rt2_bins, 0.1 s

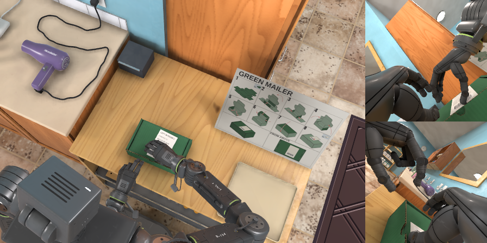R 393 -14 878, 12 56 -82, 15 80 58, 43, tips 18 13 105, 18 69 105, 3 69 105, -10 69 102, -23 71 92. L 325 6 905, 83 0 -56, -56 -1 -83, 29, tips 12 -18 105, 20 -61 105, 6 -60 105, -8 -34 55, -18 -32 50. Base. Camera 86 -252 2230, 33 13 -94, 41 -91 2

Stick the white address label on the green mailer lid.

0 128 128 128 128 128 128 79 127 127 128 128 128 128 128 128 128 128 128 128 128 128 128 128 128 128 128 128 128 161 128 128 128 128 128 128 128 128 128 128 128 128 128 128 128 128 128 128
